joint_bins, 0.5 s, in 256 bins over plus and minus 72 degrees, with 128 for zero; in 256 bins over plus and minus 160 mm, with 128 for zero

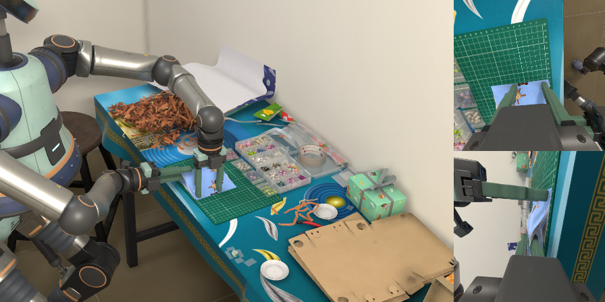R joints 62 0 -115 93 -33 -60 -161, 422 201 778, 72 68 -14, -11 -9 -99, 9. L joints 75 31 -81 83 77 -90 4, 499 157 766, 0 0 -100, -73 -68 0, 52. Torso joints 235. Camera 868 -1152 1808, -20 81 -56, 96 26 4

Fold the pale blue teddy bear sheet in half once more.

131 153 121 162 119 117 126 31 130 128 129 129 129 125 129 165 128
